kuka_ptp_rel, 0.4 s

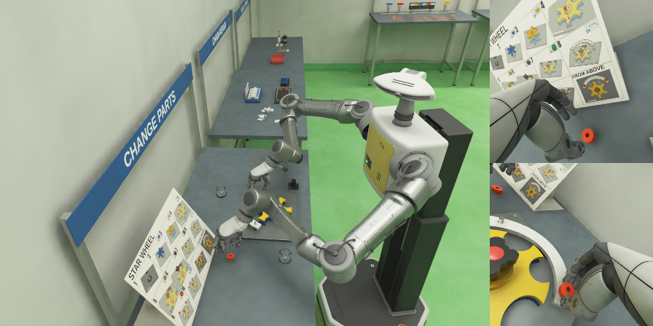R joints 62 60 -83 131 29 -74 92, 575 -160 58, 1 1 -100, 100 7 1, 17, tips 16 33 133, 27 66 135, 8 66 135, -11 46 61. L joints 56 41 -59 100 33 -86 79, 727 169 74, 0 0 -100, -97 -25 0, 46, tips 13 -20 134, 26 -81 135, 7 -82 136, -11 -44 71. Torso joints 733. Base. Camera 696 1084 1070, -4 -83 -56, -100 8 -5

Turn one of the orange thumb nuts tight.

R: PTP_REL {A1 0.27, A2 -6.52, A3 2.00, A4 -1.16, A5 3.93, A6 -17.68, A7 16.83}
R: GRIP(2.3)
R: SET_thumb({thumb_x 1.0, thumb_y 0.0, thumb_z 0.0})
L: PTP_REL {A1 -0.04, A2 -0.04, A3 -0.04, A4 -0.07, A5 -0.06, A6 0.08, A7 0.01}
L: GRIP(45.4)
